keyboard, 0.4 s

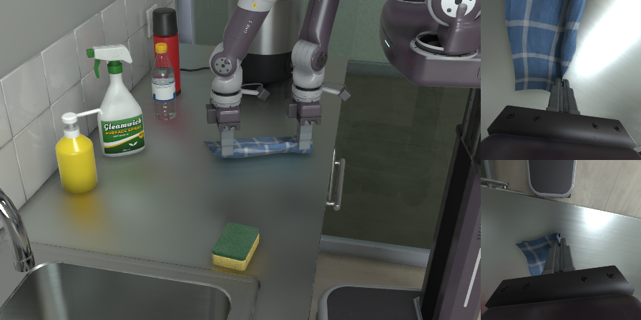R 159 674 1220, 1 100 1, 15 1 -99, 2. L -25 674 1187, 0 100 1, 17 1 -99, 2. Camera 709, 1 51 86, 100 -1 0

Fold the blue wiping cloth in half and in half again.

R> d2 f13 s10 z2 L> d1 f13 s10 z3
